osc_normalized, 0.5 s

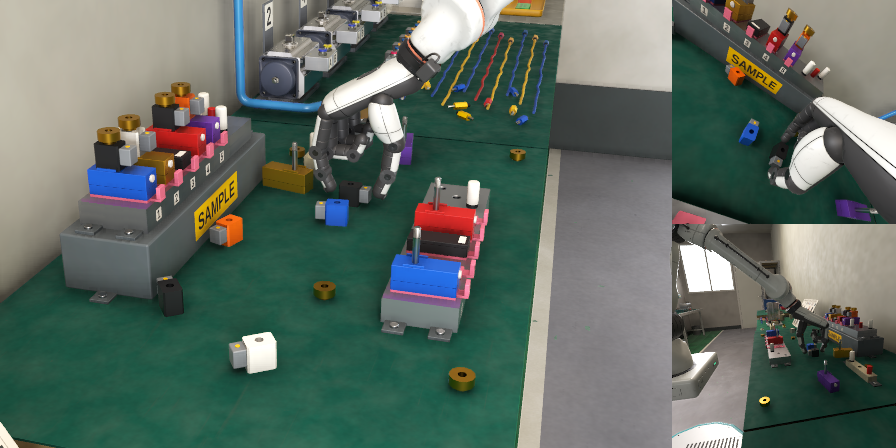R 647 -14 34, 0 0 -100, 100 -4 0, 34, tips 21 28 176, 22 105 178, 9 62 106, -14 57 94, -30 56 84. Base. Camera 350 1157 517, 24 -88 -41, -96 -27 2

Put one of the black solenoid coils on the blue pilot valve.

[-0.004, 0.001, -0.012, 0.000, 0.000, 0.000, 0.60, 0.001, 0.036, -0.001, 0.001, -0.038, 0.000, 0.000, 0.000, 0.000, 0.000, 0.000, 0.000, 0.000, 0.000, 0.000, 0.000, 0.000, 0.000]
